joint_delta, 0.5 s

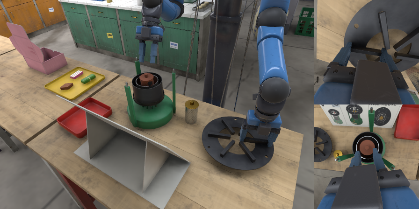R joints -13 -3 121 0 -88 0, 496 -120 268, 48 11 -87, 22 -97 0, 36. L joints 15 16 64 0 -80 1, 505 335 53, 0 1 -100, 29 -96 -1, 82. Torso joints 845. Base. Camera 1068 314 639, -62 -44 -65, -53 85 -7

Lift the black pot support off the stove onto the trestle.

R500499500500500500500 L505500494508508497490 B500500500
